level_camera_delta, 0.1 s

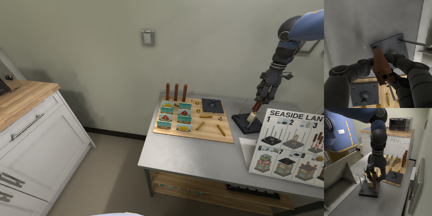R 561 456 571, 1 100 -8, -26 -8 -96, 1, tips 0 -14 176, 15 21 179, -15 -1 174. Base. Camera 612, 0 68 74, 100 1 0

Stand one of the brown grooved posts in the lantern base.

R501533500500500500499t500515494i500476490m500500500 B500500500
